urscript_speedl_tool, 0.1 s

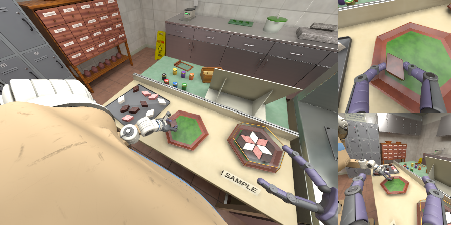R 295 332 75, -59 7 81, 81 2 59, 126, tips 0 -74 146, 0 74 147. L 23 596 375, 54 68 50, 67 0 -74, 36, tips 0 26 146, 0 -26 147. Base. Head 44 52. Camera 631, 0 79 61, 100 0 0

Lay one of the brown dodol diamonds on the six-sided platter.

speedl(in_tool([0.000, 0.000, 0.000, 0.00, 0.00, 0.00]), a=5) # right
rq_move(0) # right
set_thumb([0.000, 0.000, 0.000]) # right
set_index([0.000, 0.000, 0.000]) # right
speedl(in_tool([-0.002, -0.001, 0.003, 0.00, 0.00, 0.00]), a=5) # left
rq_move(188) # left
set_thumb([0.000, 0.025, 0.005]) # left
set_index([0.000, -0.035, 0.005]) # left
set_base([0.000, 0.000, 0.00])
set_head([0.00, 0.00])
